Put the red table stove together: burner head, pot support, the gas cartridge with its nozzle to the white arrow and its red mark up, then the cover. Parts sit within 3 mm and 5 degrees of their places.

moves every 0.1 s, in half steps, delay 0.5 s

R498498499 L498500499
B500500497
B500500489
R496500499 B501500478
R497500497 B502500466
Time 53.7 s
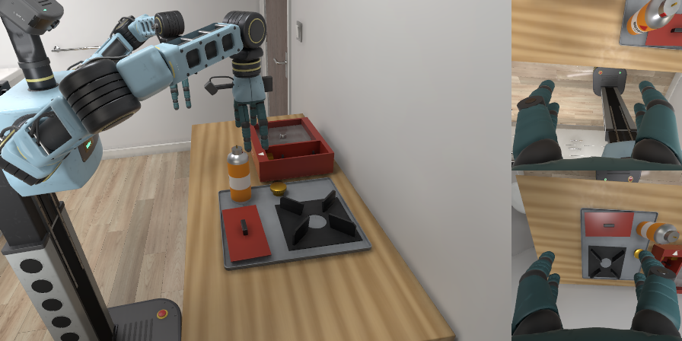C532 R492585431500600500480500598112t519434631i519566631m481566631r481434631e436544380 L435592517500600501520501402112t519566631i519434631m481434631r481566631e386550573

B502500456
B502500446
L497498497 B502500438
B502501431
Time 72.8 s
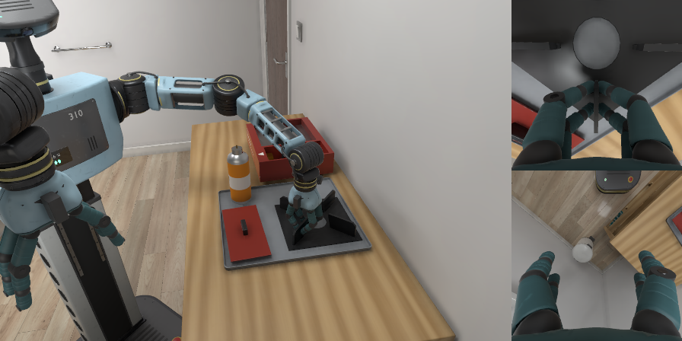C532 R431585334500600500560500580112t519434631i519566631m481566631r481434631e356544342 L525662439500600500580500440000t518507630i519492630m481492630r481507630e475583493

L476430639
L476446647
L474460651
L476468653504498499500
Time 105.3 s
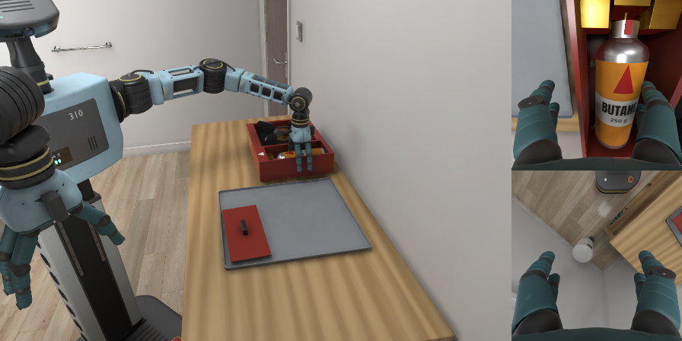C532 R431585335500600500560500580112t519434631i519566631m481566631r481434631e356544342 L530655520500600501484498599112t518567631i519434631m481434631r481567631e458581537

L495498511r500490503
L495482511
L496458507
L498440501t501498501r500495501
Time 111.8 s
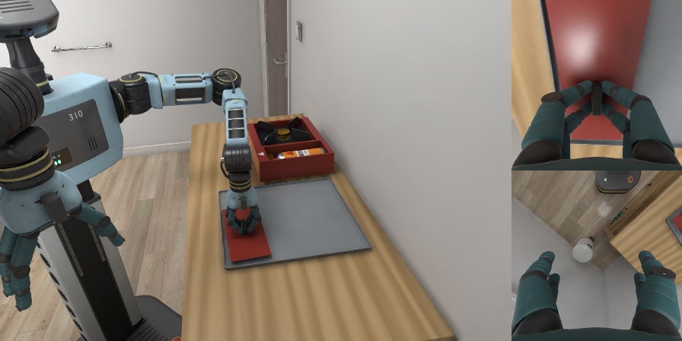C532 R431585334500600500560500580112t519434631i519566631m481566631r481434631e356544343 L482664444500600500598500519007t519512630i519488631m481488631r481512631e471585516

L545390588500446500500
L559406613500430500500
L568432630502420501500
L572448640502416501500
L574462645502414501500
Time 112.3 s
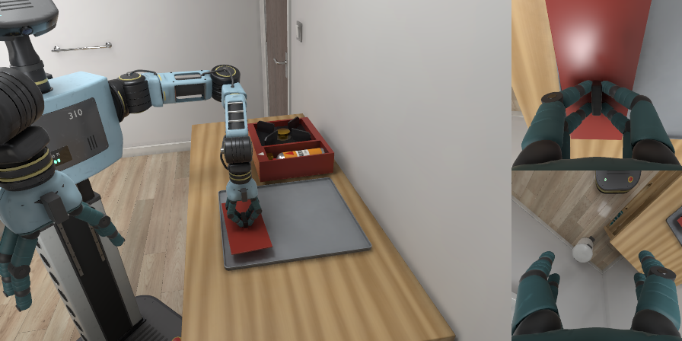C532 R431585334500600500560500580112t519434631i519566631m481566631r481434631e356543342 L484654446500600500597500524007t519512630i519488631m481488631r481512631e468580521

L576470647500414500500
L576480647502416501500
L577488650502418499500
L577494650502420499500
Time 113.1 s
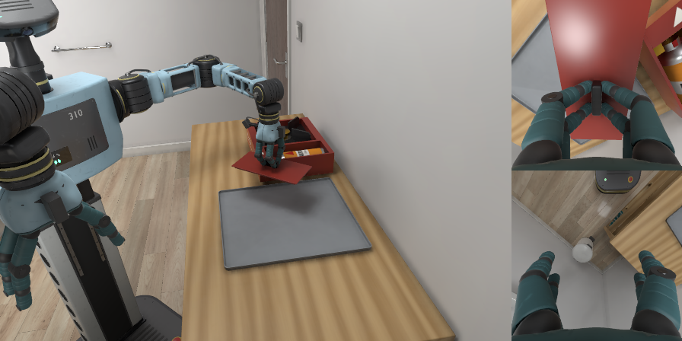C532 R431585334500600500560500580112t519434631i519566631m481566631r481434631e356543343 L507634489500600499542501591007t519512630i519488631m481488631r481512631e451579544

L542514590502474499500
L522508552
L509502526501494496500
hold
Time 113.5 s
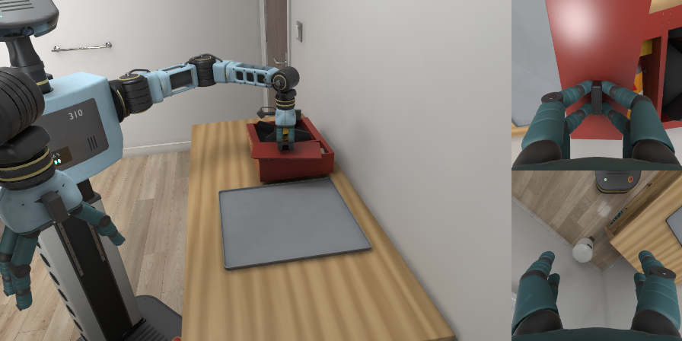C532 R431585334500600500560500580112t519434631i519566631m481566631r481434631e356543343 L520635514499600500500500600007t519512630i519488631m481488631r481512631e450579545

Lt500474485
hold
hold
L496510499
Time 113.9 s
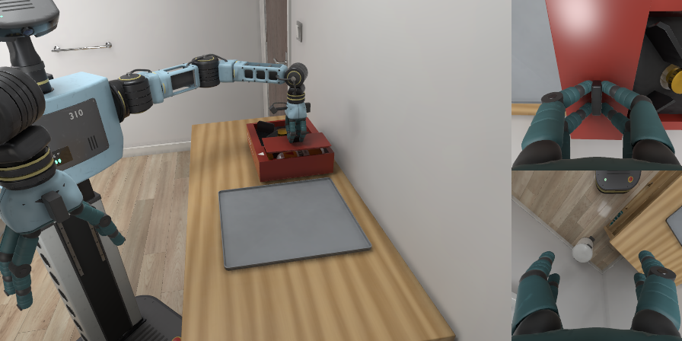C532 R431585334500600500560500580112t519434631i519566631m481566631r481434631e356543342 L528637528499600500485500599007t519512630i519488631m481488631r481512631e452579543

L493520496498500499500
L493526496
L494526498
L496522499
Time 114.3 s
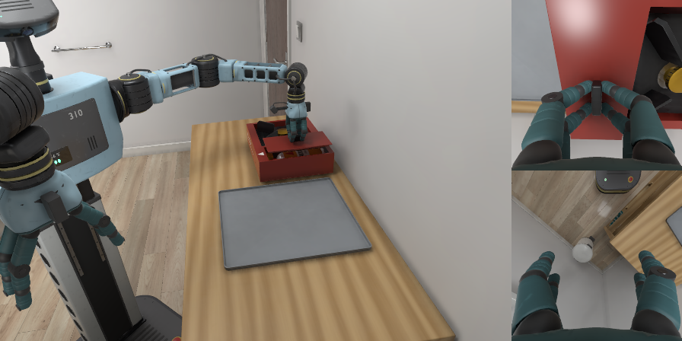C532 R431585334500600500560500580112t519434631i519566631m481566631r481434631e356543343 L528637529500600500484500599007t519512630i519488631m481488631r481512631e452579543

L496520499
L498516499
L496512501t500480490i500533479m500531480r500468479
L498506501t500493497i500512495m500512495r500488495
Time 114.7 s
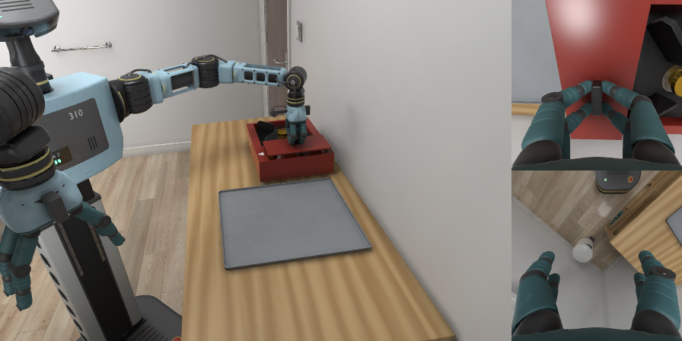C532 R431585334500600500560500580112t519434631i519566631m481566631r481434631e356543343 L528641529501600499484501599007t519512630i519488631m481488631r481512631e452579544

Lt500501500i500499500m500499500r500501500
Lt500503500i500497500m500497500r500503500
L498500499t500505500i500495500m500495500r500505500
Lt500507501i500493500m500493500r500507500
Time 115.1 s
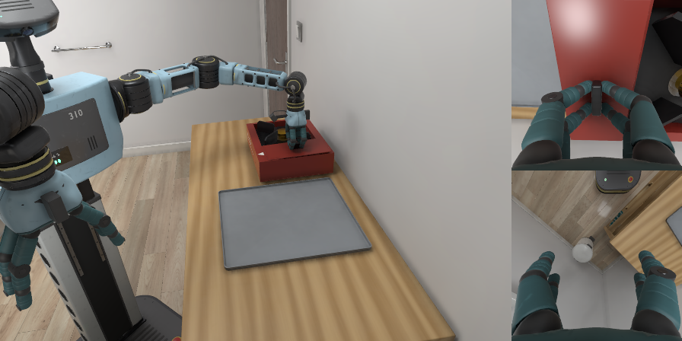C532 R431585334500600500560500580112t519434631i519566631m481566631r481434631e356543343 L527644528501600499484501599007t519512630i519488631m481488631r481512631e452580543

hold
Lt500503501i500496500m500497500
Li500499500r500501500
hold
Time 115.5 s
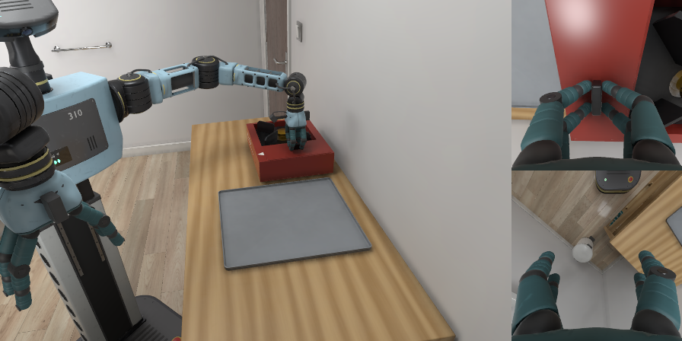C532 R431585334500600500560500580112t519434631i519566631m481566631r481434631e356543343 L527645529501600499484501599014t519515630i519485631m481485631r481515631e452580543

hold
hold
hold
hold
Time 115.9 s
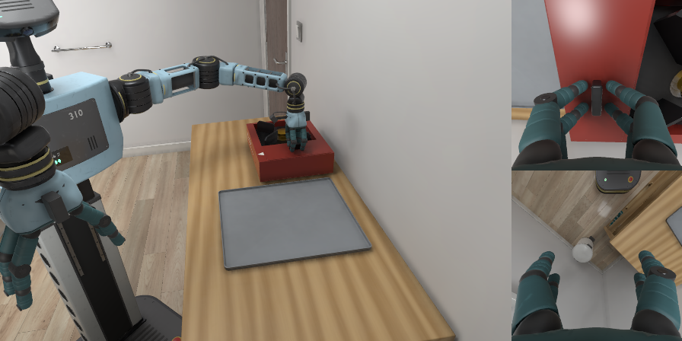C532 R431585334500600500560500580112t519434631i519566631m481566631r481434631e356543343 L527645528501600499484501599024t519520631i519480631m481480631r481520631e452580543

L496496499
hold
L496498499
L496498499
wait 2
L496472499
L494444498t500505500i500495500m500494500r500505500
L483410495t500515500i500485500m500484500r500515500
L465390490m500485500r500515500
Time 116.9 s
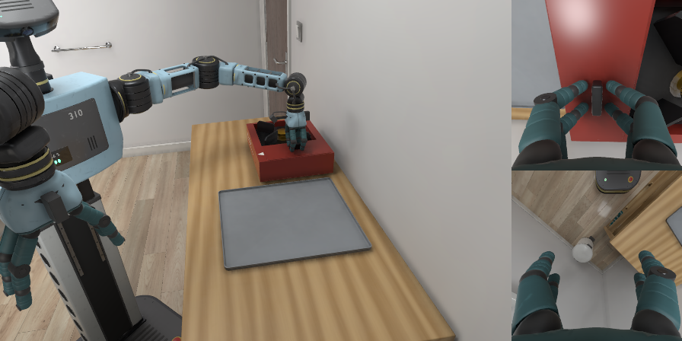C532 R431585334500600500560500580112t519434631i519566631m481566631r481434631e356543343 L527645528501600499484501599024t519520631i519480631m481480631r481520631e452580543

L437390481
L416404475499500502500
L415428477
L432450482
L460472488
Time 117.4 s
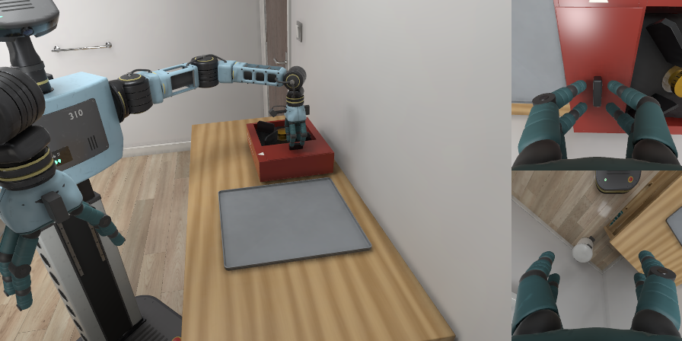C532 R431585334500600500560500580112t519434631i519566631m481566631r481434631e356543343 L525633528501600499484501599045t519531632i519470632m481469631r481530631e449579546

hold
hold
L496498499
hold
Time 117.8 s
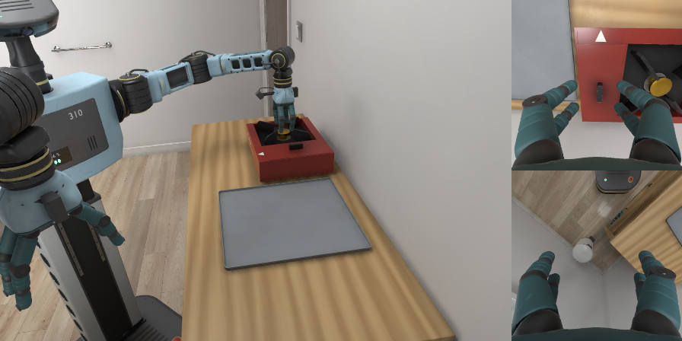C532 R431585334500600500560500580112t519434631i519566631m481566631r481434631e356543343 L514620524501600499484501599053t519535631i519465631m481465631r481535631e441578551

hold
hold
hold
hold
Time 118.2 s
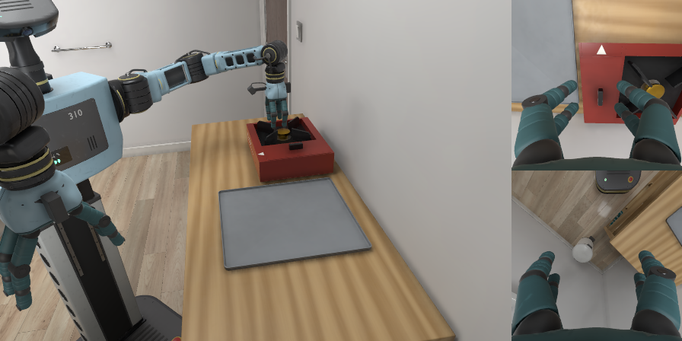C532 R431585334500600500560500580112t519434631i519566631m481566631r481434631e356543343 L511618523500600499484501599054t519535631i519465631m481465631r481535631e440578552

hold
hold
hold
hold
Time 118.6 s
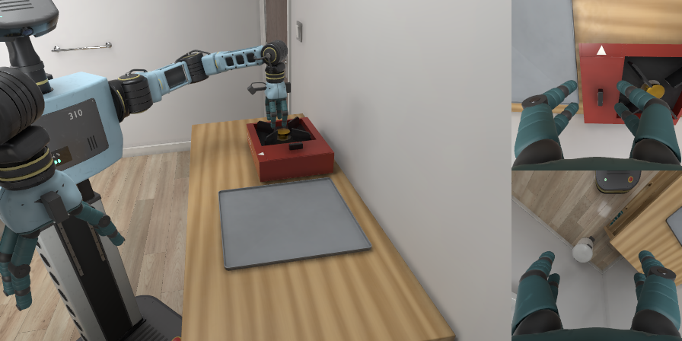C532 R431585334500600500560500580112t519434631i519566631m481566631r481434631e356543343 L510618523500600499484501599054t519535631i519465631m481465631r481535631e440578552

hold
hold
hold
hold
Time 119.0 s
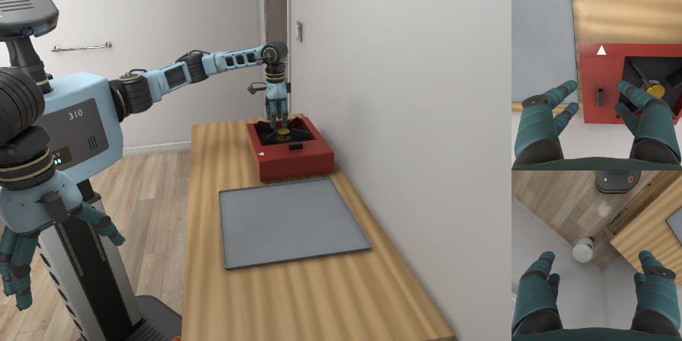C532 R431585334500600500560500580112t519434631i519566631m481566631r481434631e356543343 L511618523500600499484501599054t519535631i519465631m481465631r481535631e440578552

hold
hold
hold
hold
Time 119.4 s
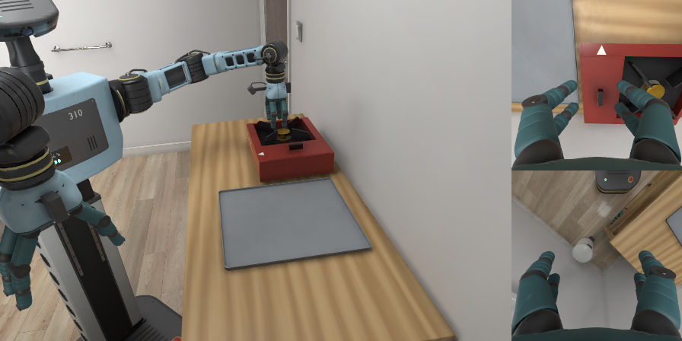C532 R431585334500600500560500580112t519434631i519566631m481566631r481434631e356543343 L511618523500600499484501599054t519535631i519465631m481465631r481535631e440578552

done
